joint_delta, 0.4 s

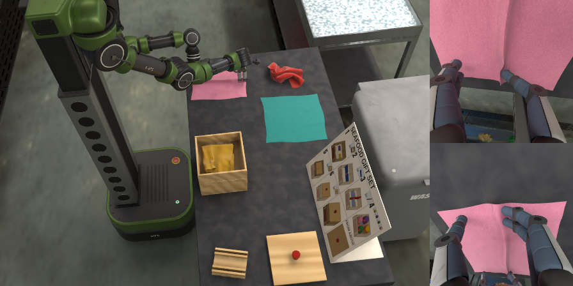R joints -35 34 40 47 -52 105, 549 194 25, 1 11 -99, -5 -99 -11, 62, tips 0 -71 147, 12 9 146, -12 8 147. L joints 6 -19 109 32 -95 82, 334 206 23, 1 12 -99, -6 -99 -12, 66, tips 0 9 145, 12 -74 147, -12 -74 147. Torso joints 717. Base. Camera 404 -1271 1566, -1 58 -81, 99 -8 -7

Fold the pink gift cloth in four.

R496510481491506503504t500496499i500499500m500500500 L499500495500504498501t500500500i500500500m500500500 B500500500
